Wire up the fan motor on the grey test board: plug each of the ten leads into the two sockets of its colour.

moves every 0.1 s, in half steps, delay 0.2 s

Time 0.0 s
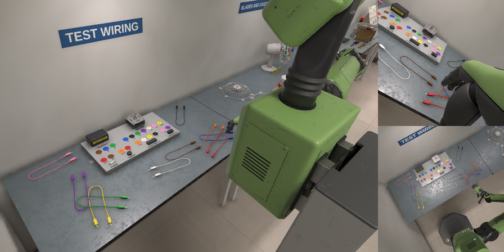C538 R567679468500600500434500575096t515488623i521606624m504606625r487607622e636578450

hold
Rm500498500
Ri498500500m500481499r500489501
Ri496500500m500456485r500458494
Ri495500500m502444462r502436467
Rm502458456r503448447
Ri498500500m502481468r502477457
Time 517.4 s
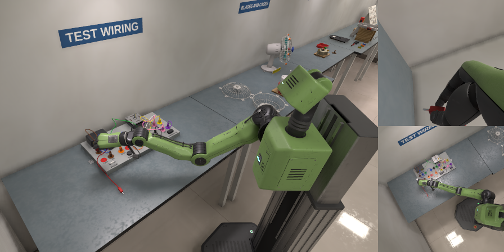C538 R409708468440569540422459453001t517534624i517556625m506545563r490543556e528703464

R507548506518492476500t500511497i502488496
R506534500511494482500
R505520497505496489500
hold
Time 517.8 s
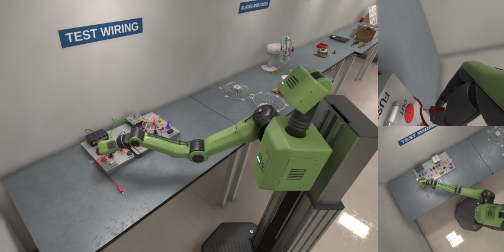C538 R411720473452572550419485443001t517534624i517556625m506545563r490543556e525700465

R500500500500500500500
R500498500
R500500500
R499506498
R498512493500498500500
R498510485
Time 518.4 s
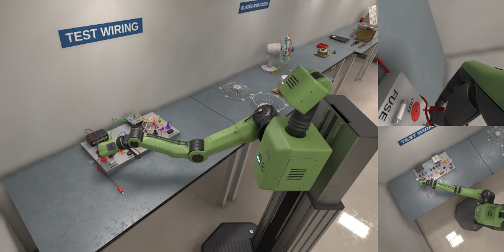C538 R412721472454573551419489443001t517534624i517555626m506545563r490543556e524699464

R499506479500496500500
R500504473500496500500t499513496i501487495
R503504472500494500500
R504500474
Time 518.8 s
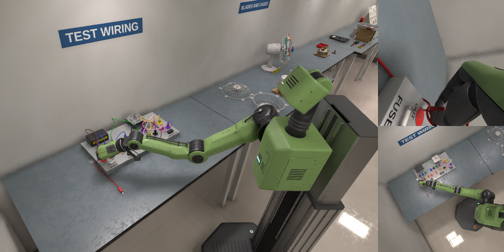C538 R411724470453573550420489441001t517534624i517555626m506545563r490543556e524699463

R504498483500496500500
R502498499500500500500
R501498515500502500500
R498498524500504500500
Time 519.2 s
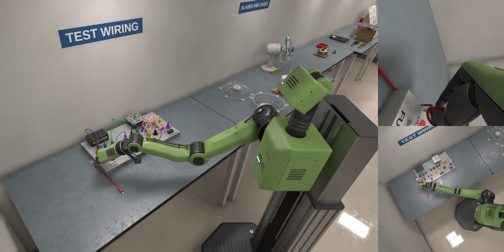C538 R412724465451573548422489438001t515534624i516555626m506545563r490543556e525700461

R498496526500506500500
R500496527
R498496524500504500500
R498498516
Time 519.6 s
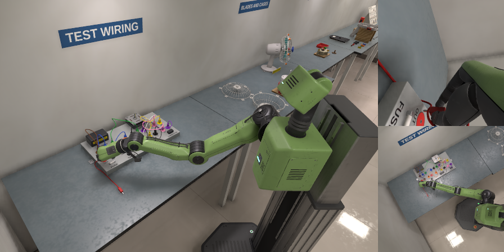C538 R412723469453573550420489441001t515534624i516555626m506545563r490543556e524700463

hold
R500500500500500500500
hold
R500500502
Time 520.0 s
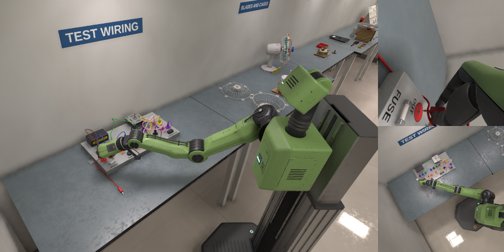C538 R412723472454573551419489442001t515534624i516555626m506545563r490543556e524699464

R498498508500502500500
R495498513
R492498517500502500500
R492500517500502500500
R493506511
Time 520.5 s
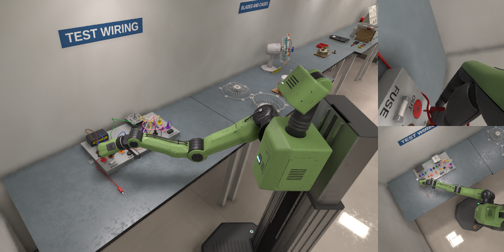C538 R411723474454573551418489443001t515534624i516555626m506545563r490543556e524698465

R497512503
R500508500500500500500
hold
hold
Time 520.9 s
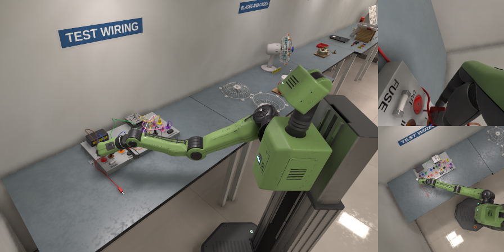C538 R410724476455573552418489444001t515534624i516555626m506545563r490543556e522697466

R507500498
R513502497
R512504493
R509502488500498500500
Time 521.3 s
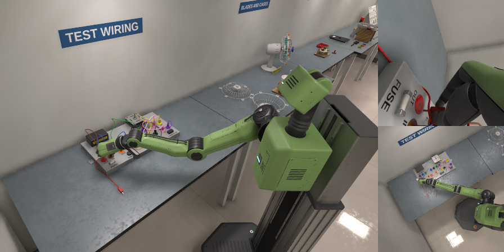C538 R411724476455573552418489444001t515534624i516555626m506545563r490543556e523698466

R502500484
R497500487500498500500
R496498493
hold
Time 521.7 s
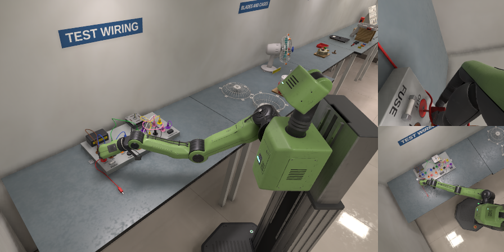C538 R412725474454573551419489443001t515534624i516555626m506545563r490543556e525700465

R500502500
R502506500
R502508500
R500506500
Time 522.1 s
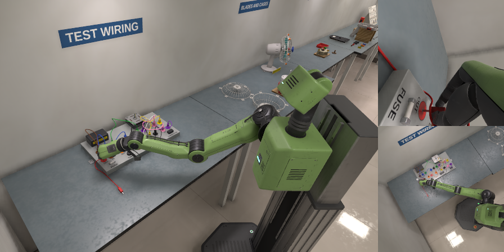C538 R411725473454573551419489443001t515534624i516555626m506545563r490543556e524699465

R500508500
R502508500
Rt502515495i503484494
R500506500t502518494i503482492
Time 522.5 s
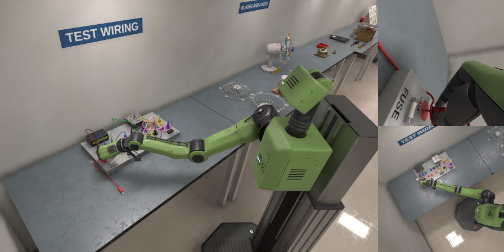C538 R412726473454573551419488443001t515534624i516555626m506545563r490543556e525700465

Rt502521493i504479491
Rt503523491i505476489
Rt503527489i505473487
R500506498504498501500
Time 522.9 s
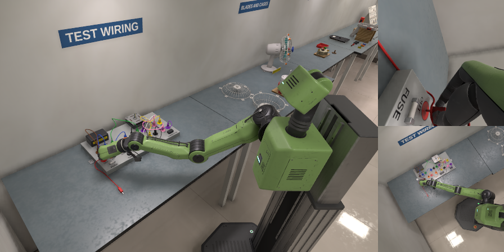C538 R412726473454573551419488443001t515534624i516555625m506545563r490543556e525700465

R503506497506496501500
R502510499506496501500i505472486
R502514500506496501500
R504520501
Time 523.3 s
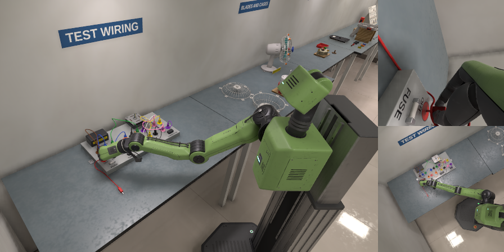C538 R412726472452571552420489441000t514535624i517555626m506545563r490543556e525701464

R503522503
R503524503
R503528505
R505528505501500496500
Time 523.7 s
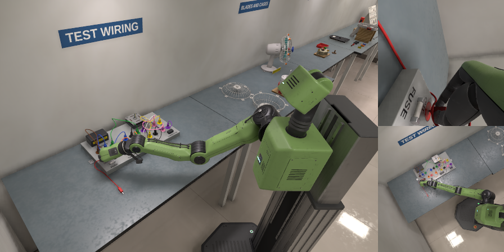C538 R412728472450569552421489439000t514535624i516556626m506545563r490543556e526702464

R504528507
R504526507
R507526506
R505526503
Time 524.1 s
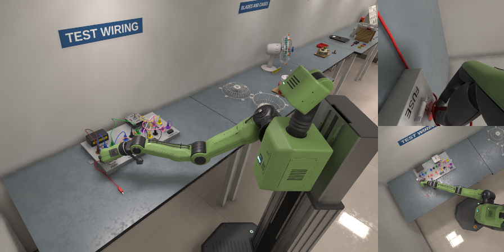C538 R412729472449568553421489439000t511536623i516556626m506545563r490543556e527702464

R503526503
R501522502
hold
hold
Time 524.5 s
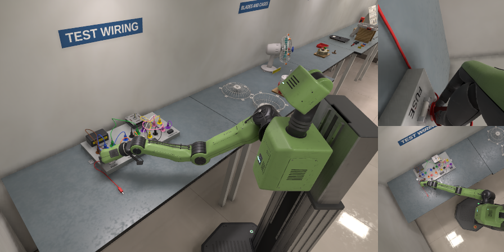C538 R412730472449568552422489439000t511536623i516556626m506545563r490543556e527703464

R505522503
R505524503
R505526503
R507528504
hold
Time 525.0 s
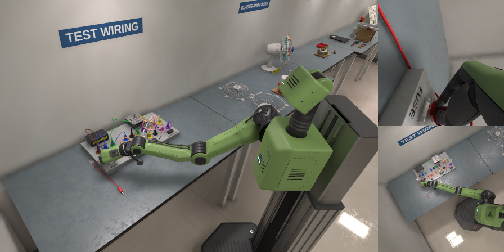C538 R413730472449568552422488439000t510537623i516556626m506545563r490543556e527703464

hold
R503514503500500498500t508525490
R502502500500500500500t507517494i504479491m500500502r500499502
R502500500t506502499i501497497m500499507r500499505
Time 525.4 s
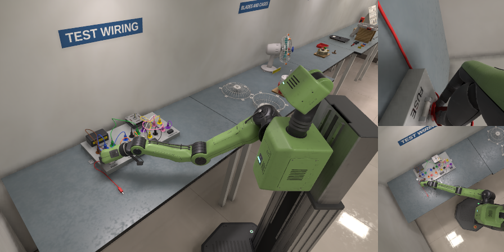C538 R413730472449568552422488439000t510537623i516557626m506545563r490543556e527703464

Rt504491501i499509499r500496507
R502500500t504490501i499511499m500499509r500498507
R502496499t503489501i499511500m500500505r500499505
R508488492t502492501m500499503r500501503
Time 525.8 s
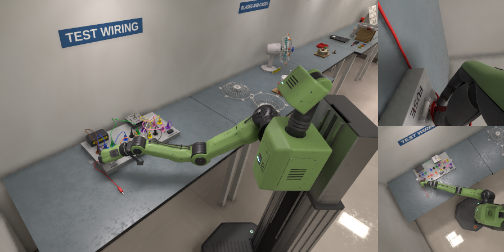C538 R413730472449568552422488439004t514533624i516560625m506544569r490540562e528704464

R517474482500498502500t501497500i500502500m500500501r500500502
R528446472498496510500t500501500i500499500
R533424467498496516500t499502500i500498500
R525432475498496518500
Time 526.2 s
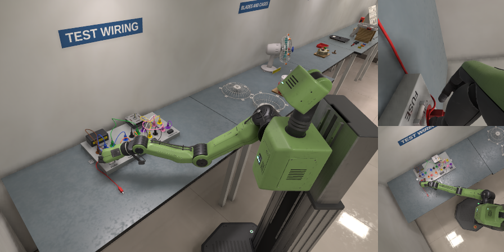C538 R415725470447568551423487438017t516524624i515569625m507543574r490540566e529705464

R511450488498498518500
R503464495499500514500
R502474499497500512500
R501478502493502511500
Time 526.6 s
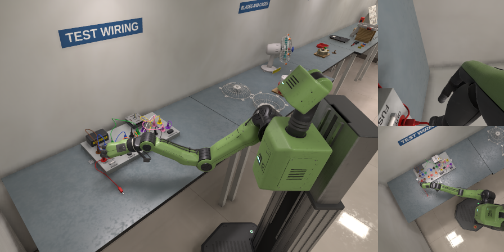C538 R419711465437561549427475437014t515526625i515568625m507543574r490540566e535710462

R503480513488506514500
R506470526476510523500
R511460540465512533500
R517454549464510536500
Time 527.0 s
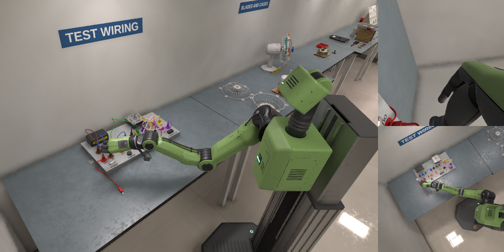C538 R420706467433558546428463441014t515526625i515568625m507543574r490540566e536711463

R523456555469506535500
R527458556471502534500
R531462557474498531500
R536470552479494528500
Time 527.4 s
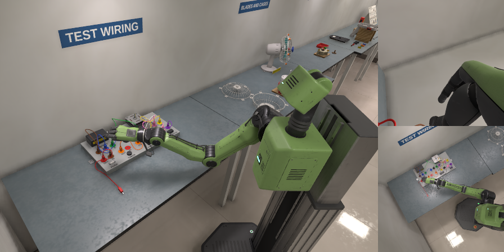C538 R424696477421549537439432459014t515526625i515568625m507543574r490540566e543715473

R542478547482490524500
R548488541483486520500
R550498533484482515500
R551504527487480511500
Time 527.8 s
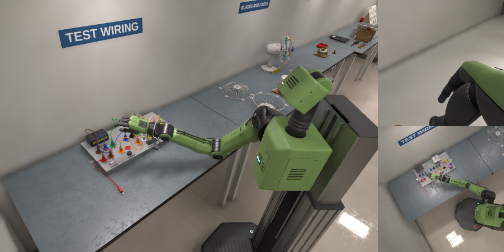C538 R432690487411537524456416469014t515526625i515568625m507543574r490540566e553716489

R550506521488476507500
R553504517488474505500
R553502517491472502500
R553498517494468500500
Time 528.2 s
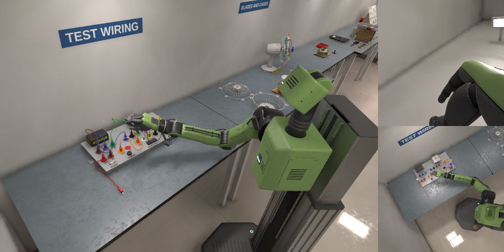C538 R444690492405532505468410472014t515526625i515568625m507543574r490540566e566713504

R554494515495466497500
R555494518494462490500
R558498523492460484500
R560506533492458473500
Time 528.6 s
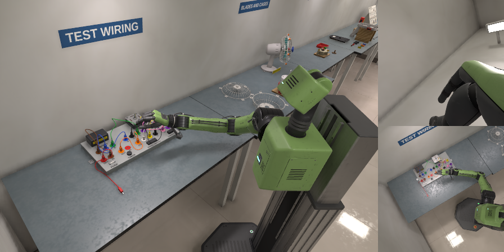C538 R456689495408533480474409469014t515526625i515568625m507543574r490540566e576703520

R561510546492460465500
R558512558490464456500
R558510564491468454500
R558506566492472451500
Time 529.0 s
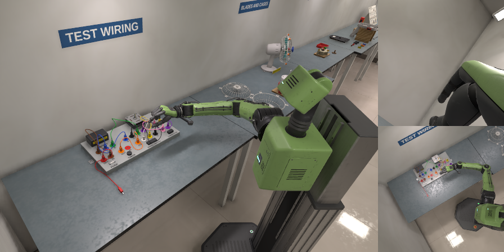C538 R470691502427549452464413466014t515526625i515568625m507543574r490540566e582682535

R556500565492478449500
R557496561493482447500
R557496560493486445500
R554494555493490445500
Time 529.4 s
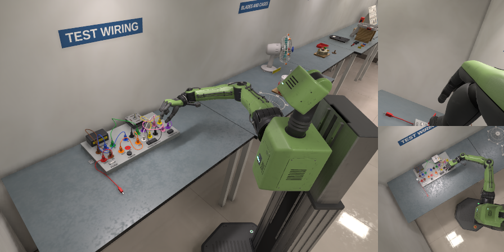C538 R484693516461566436441429462014t515526625i515568625m507543574r490540566e582661542

R553492550493492445500
R549492545495496445500
R544492538496498450500
R536492530496498458500
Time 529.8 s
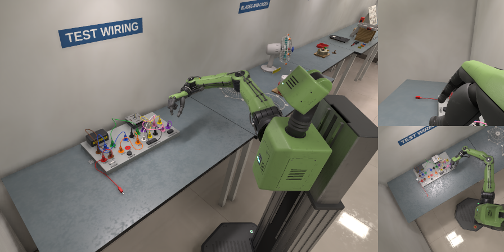C538 R497692527496572431420456459014t515526625i515568625m507543574r490540566e578646543

R527494523498500468500
R516496512500500482500
hold
hold
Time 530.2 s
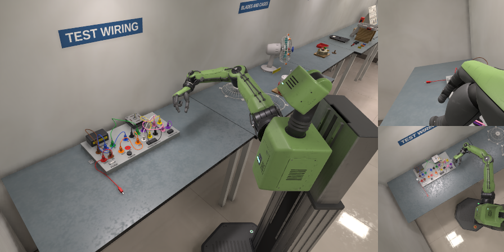C538 R505690533516568429411479460014t515526625i515568625m507543574r490540566e573640542

hold
B501500503
B505500513
B511500527
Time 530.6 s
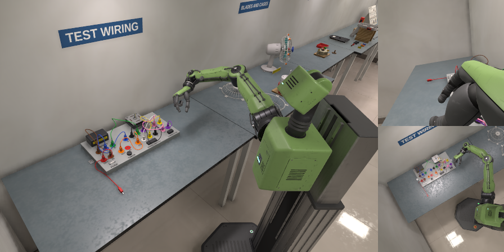C538 R505690533518568429411481459014t515526625i515568625m507543574r490540566e572639542

R495500497 B517501541
B522501553
R497500495 B526501562
R499500496 B529502569
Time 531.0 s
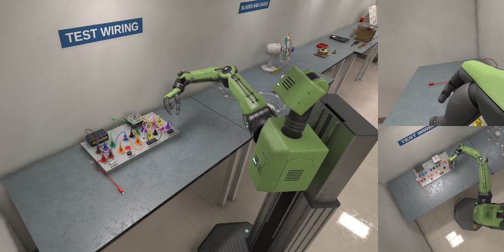C538 R490690523524568431415480452014t515526625i515568625m507543574r490540566e559639539

B531502576
B531503577
B531503576
B530503572
